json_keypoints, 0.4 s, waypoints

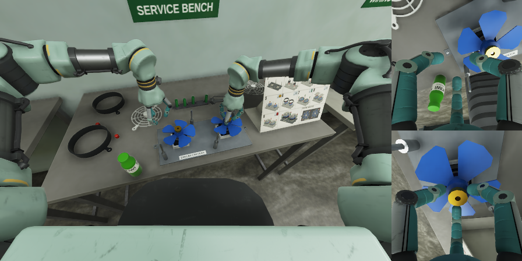R 541 -157 117, 0 0 -100, 92 -40 0, 40, tips 0 -28 146, 24 14 146, -24 14 146. L 499 164 175, 0 0 -100, 36 -93 0, 48, tips 0 32 146, 28 -16 146, -28 -16 147. Base. Head 0 52. Camera 103 0 582, 62 0 -79, 0 -100 0
{"right": {"points": [540.8, -156.8, 237.5, 513.6, -144.7, 117.5, 568.2, -168.6, 117.5], "thumb": [0.0, -28.1, 146.2], "index": [24.2, 13.6, 146.5], "middle": [-23.9, 13.6, 146.4]}, "left": {"points": [498.7, 163.7, 295.3, 511.1, 132.2, 175.3, 486.4, 195.4, 175.3], "thumb": [0.0, 31.7, 146.2], "index": [27.5, -15.9, 146.2], "middle": [-28.2, -15.8, 146.5]}, "base": [0.0, 0.0, 0.000], "head": [0.001, 0.902]}

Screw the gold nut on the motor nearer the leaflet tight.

{"right": {"points": [541.7, -156.8, 237.8, 517.8, -165.7, 117.8, 565.6, -148.2, 117.8], "thumb": [0.0, -24.1, 146.2], "index": [20.2, 11.6, 146.5], "middle": [-19.9, 11.6, 146.4]}, "left": {"points": [498.8, 163.5, 295.3, 511.3, 131.8, 175.3, 486.4, 195.5, 175.3], "thumb": [0.0, 31.0, 146.2], "index": [27.5, -15.7, 146.2], "middle": [-28.2, -15.9, 146.6]}}
